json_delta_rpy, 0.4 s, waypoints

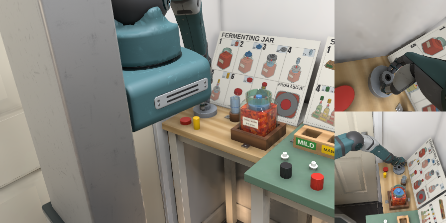R 578 435 41, 1 1 -100, 78 63 2, 47, tips 15 16 124, 21 77 125, 4 78 125. Base. Camera -281 -546 635, 52 74 -43, 79 -61 -10

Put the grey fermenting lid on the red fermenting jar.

{"arm": {"position": {"x": 0.0, "y": 0.0, "z": -6.0}, "rotation": {"roll": 0.3, "pitch": 0.2, "yaw": -0.7}, "grip": 0.35, "thumb": {"thumb_x": 0.0, "thumb_y": 4.0, "thumb_z": 0.0}, "index": {"index_x": 0.0, "index_y": -5.6, "index_z": 0.0}, "middle": {"middle_x": 0.0, "middle_y": -6.7, "middle_z": 0.0}}, "base": {"forward": 0.1, "left": 0.0, "turn_left": 0.1}}
